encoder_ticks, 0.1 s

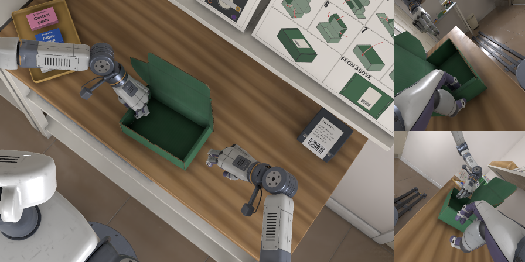R joints 46 60 -54 96 120 -66 -72, 480 -217 988, 0 28 -96, 1 96 28, 36, tips 15 21 124, 24 72 125, 6 72 125, -10 41 66, -21 39 60. L joints 59 44 -79 96 96 -51 -49, 491 102 901, 1 -4 -100, -3 100 -4, 4, tips 16 -36 123, 22 -56 124, 6 -56 122, -10 -44 55, -22 -42 51. Torso joints 776. Base. Camera 64 -320 2385, 31 15 -94, 60 -80 7
2572,2736,1436,3145,3409,1301,1229,36,15,21,124,24,72,125,6,72,125,-10,41,66,-21,39,60,2720,2553,1146,3139,3139,1463,1489,4,16,-36,123,22,-56,124,6,-56,122,-10,-44,55,-22,-42,51,776,0,0,2048

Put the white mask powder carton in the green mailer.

2548,2776,1422,3232,3357,1353,1288,36,15,20,125,24,72,125,6,73,125,-10,41,65,-21,39,60,2711,2545,1143,3119,3148,1461,1478,0,18,-58,114,21,-50,121,5,-51,120,-10,-43,56,-21,-42,51,775,0,0,2048
